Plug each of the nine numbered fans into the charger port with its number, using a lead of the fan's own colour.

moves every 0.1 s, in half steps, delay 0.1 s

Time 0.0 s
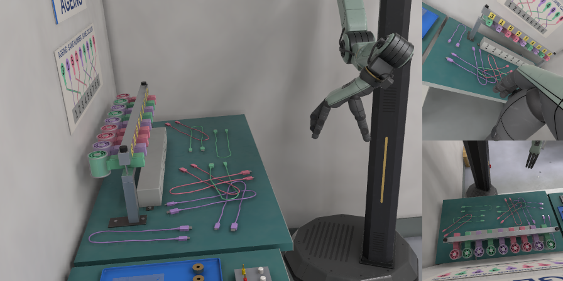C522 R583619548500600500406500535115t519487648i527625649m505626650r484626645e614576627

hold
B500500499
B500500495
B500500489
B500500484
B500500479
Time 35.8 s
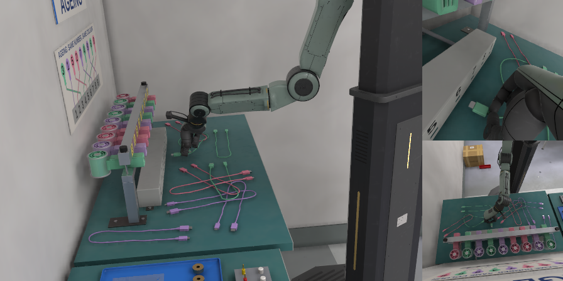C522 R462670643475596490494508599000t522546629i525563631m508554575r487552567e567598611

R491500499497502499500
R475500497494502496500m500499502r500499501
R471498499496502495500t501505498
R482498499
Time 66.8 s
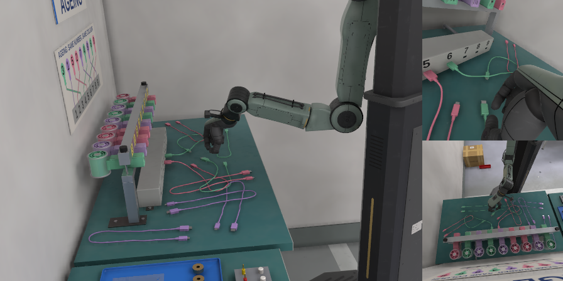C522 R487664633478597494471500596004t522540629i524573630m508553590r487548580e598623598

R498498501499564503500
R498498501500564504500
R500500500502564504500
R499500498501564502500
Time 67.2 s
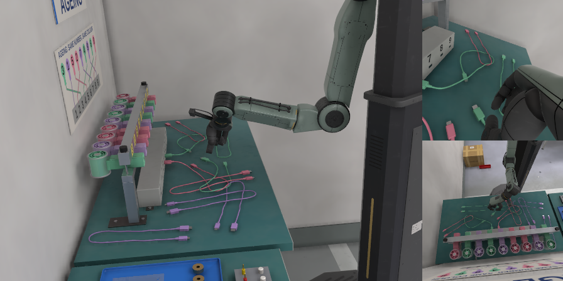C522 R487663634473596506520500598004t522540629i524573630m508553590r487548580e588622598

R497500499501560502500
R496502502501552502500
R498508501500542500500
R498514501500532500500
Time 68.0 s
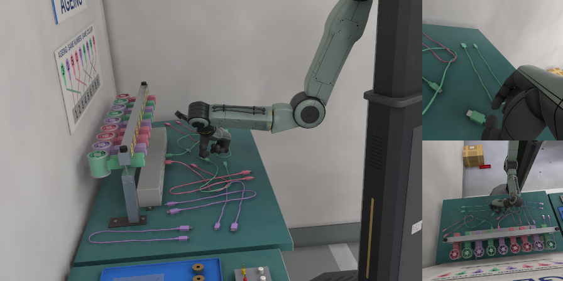C522 R487668635477595521567500574004t522540629i524573630m508553590r487548580e568617597

hold
hold
R498516501497500499500
R496530500
R496528500
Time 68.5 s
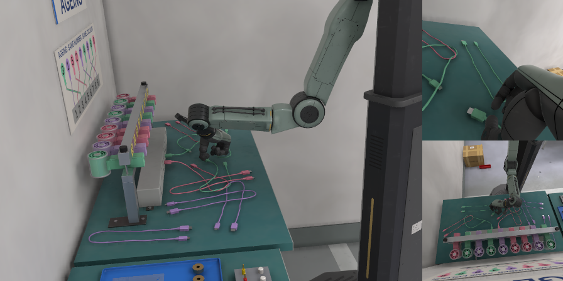C522 R487671635478595520567500574004t522540629i524573630m508553590r487548580e568616597

R500520500
R502514499
R502510499
R500506500
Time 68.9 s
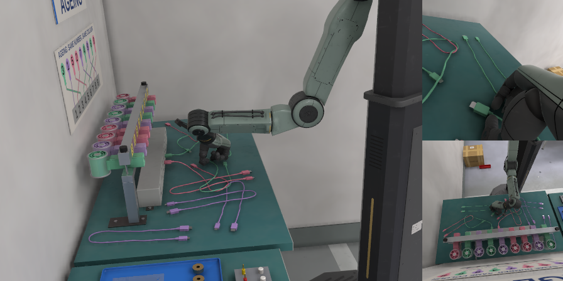C522 R486675635478595520567500574003t522540628i524573630m508553590r487548580e567616598

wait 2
Rt500502501i500497501
Rt500503501i501496501
Ri501495500
Rt499503500i500495500
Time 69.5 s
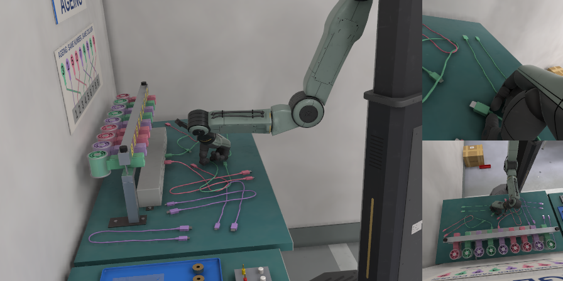C522 R486675635477595520567500574000t523543628i525570631m508553590r487548580e567616598

Rt499503500i500495500
Ri500495500
Rt500503501
Rt500499500i500499499
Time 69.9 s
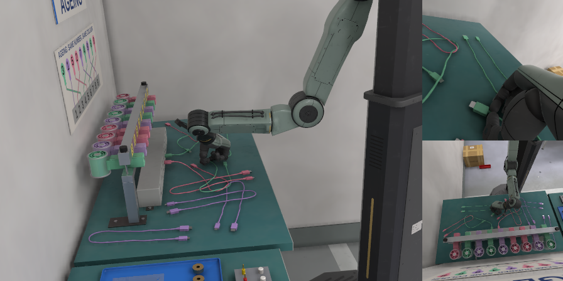C522 R486675635477595520567500574000t522545628i525565631m508553590r487548580e567616598

Rt500503499i501496498m500500498r500500498
Rm500500496r500500496
R503500501
R503494501t500503499m500500496r500500497
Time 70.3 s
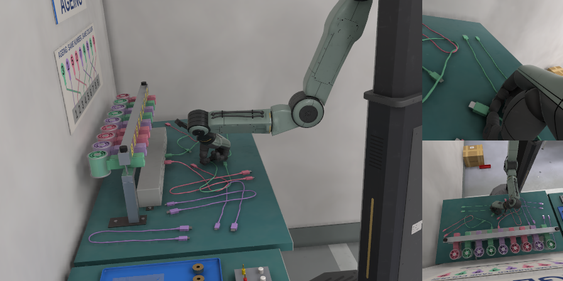C522 R486675635477595520567500574000t522545628i525564631m508553587r487548577e567616598

R501488502m500500497r500501497
R500482500i500496498m500500497
R500480500t500504498m500500496r500500497
R500480500r500501497
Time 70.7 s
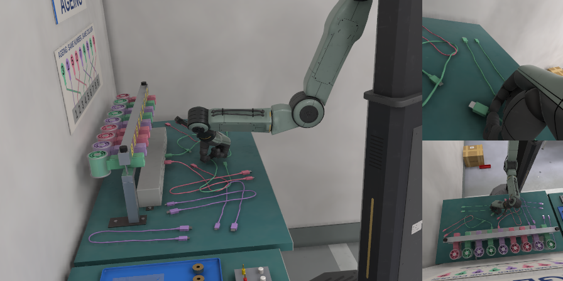C522 R486672635478595520567500574000t522545628i525563631m508553583r487549574e567616598

R500484500m500500496r500501497
Rm500500497r500501497
hold
Rm500501498r500501498
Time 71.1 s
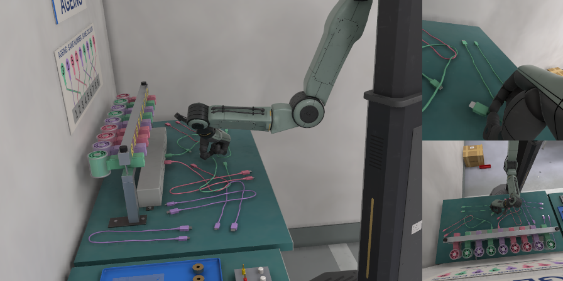C522 R486670635478595520567500574000t522545628i525563631m508553578r487550570e568616598

hold
R497488499
R497470497
R494464485498492501500
R488472471498478501500
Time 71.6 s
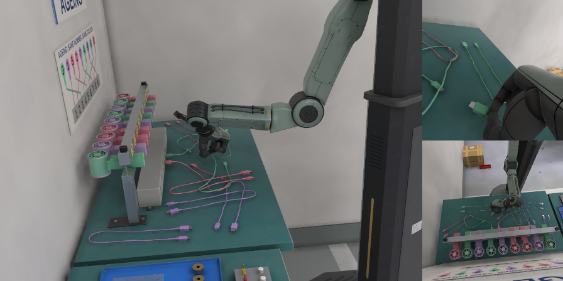C522 R486667634477595520567500574000t522545628i525563631m508554577r486551569e567616597

R481484460498468501500
R480492457498466501500
R481498454498466501500
R479500455498466501500
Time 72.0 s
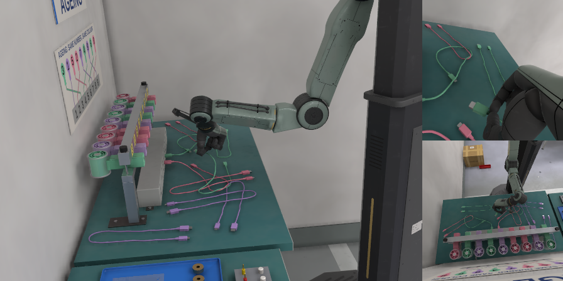C522 R482663626474596513550502586000t522545628i525563631m508554577r486551569e571617595

R476502454497464499500
R478504453497464499500
R478504453496466502500i501496498
R476504454496466502500t501505498i501495497m500500499r500500499
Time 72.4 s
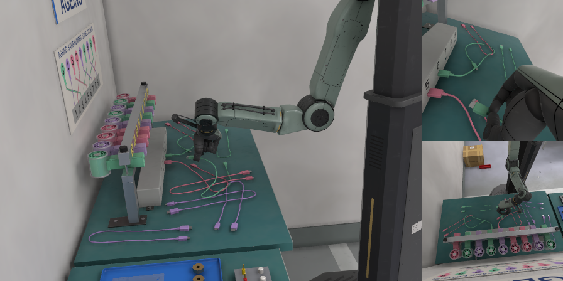C522 R477663615472596505526503597000t522545628i525563631m508554577r486551569e574618593

R474504454498464501500i501496498
R472506453497464499500i501495497
R466512456496472500500t501506497i501494497
R462520466498482501500t501507497i501493496
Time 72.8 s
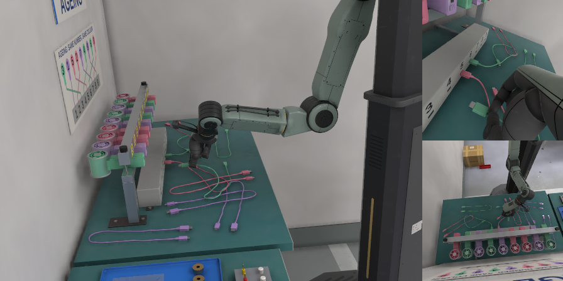C522 R472664604473596496499504600000t522546628i525563631m508554576r487551568e576619592

R463524479498490501500t501508496
R467522490t502509496i502491495
R480516498
hold
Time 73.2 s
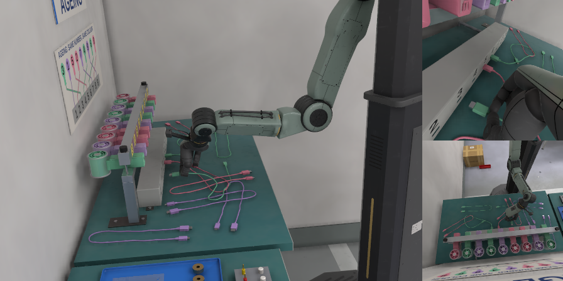C522 R464669599473596492490506599000t522546628i525563631m508554576r487551568e570617591

Rt501508496i501492495r500501499
Rt500505497i500495497m500500499
Rt500505498
Rm500500501r500500501
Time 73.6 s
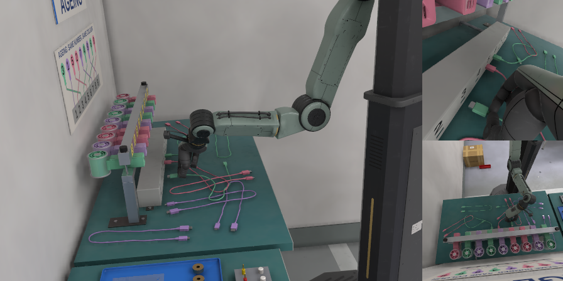C522 R463670599473596492490506599000t522546629i525563631m508554576r486552567e570617591

Rm500500501r500499501
hold
hold
R494500500502500504500
R485500500503500507500
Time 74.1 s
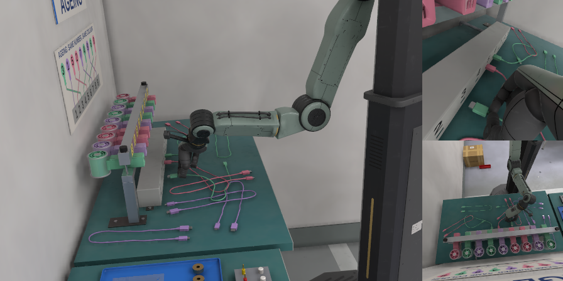C522 R463670599473596492490506599000t522546629i525563631m508554576r486551568e570617591

R485500500
R491500499501500502500
R491500499
R490498498
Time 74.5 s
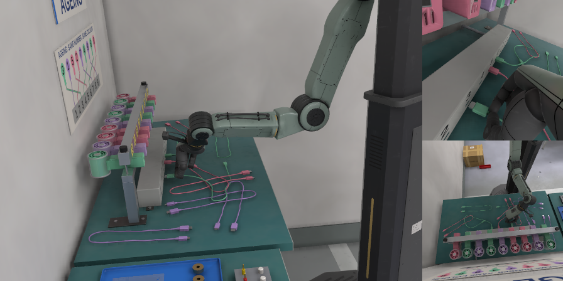C522 R460670599470595493490504599000t522546629i525563631m508554576r486551568e569616590

R488498498
R488500498
R486500497
R481498497t502506497i501494497
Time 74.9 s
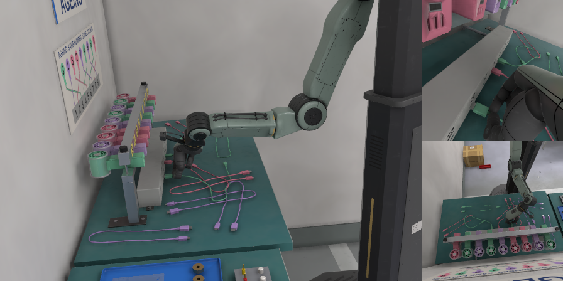C522 R458670599470595493490504599000t521546629i525563631m508554576r486551568e567616590

R479498496t502507497i501493496
R476498495
Rt503508496i502491495m500500499
Rt503509496
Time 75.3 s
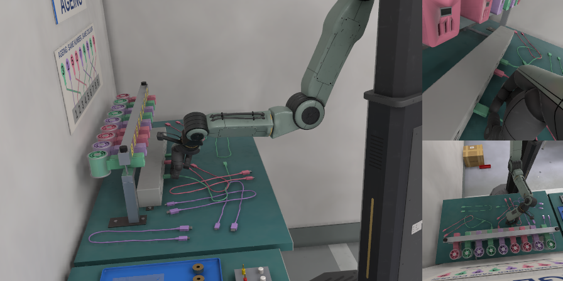C522 R456670599470595493491504599000t521546629i525564631m508554576r486551568e564615589

R492498497r500501499
R497498499
R501500502t502509495
R503500501
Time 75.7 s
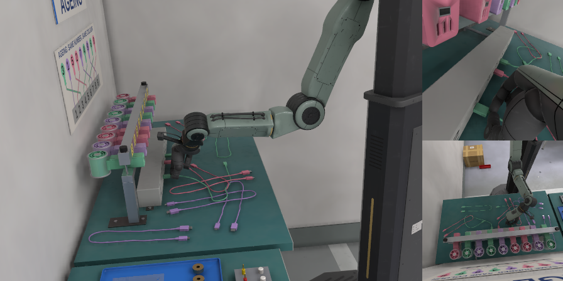C522 R456670599469595493491504599000t521546629i525564631m508554575r486552567e565615590

hold
hold
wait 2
Rt501504497i500496496m500499503r500498503
Rt501496499i499506499m500499507r500498506
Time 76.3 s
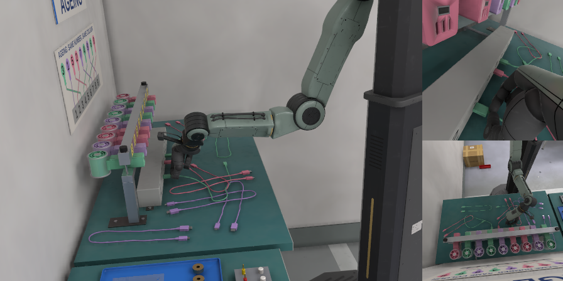C522 R457670599470595493490504599000t522546629i526564631m508554575r486552567e565615590

Rt501490501i498513499m500499512r500496509
Rt500488502i498514500r500499507
Rt500492501r500499507
Rm499500503
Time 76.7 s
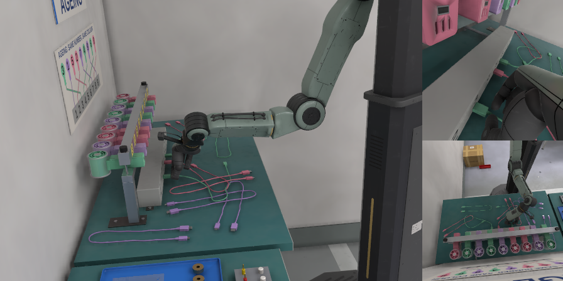C522 R457670599470595493490504599006t522538629i524574630m508552586r487548576e566615590

Rt500500499
R500498500
R504490500i500499500
R507482501
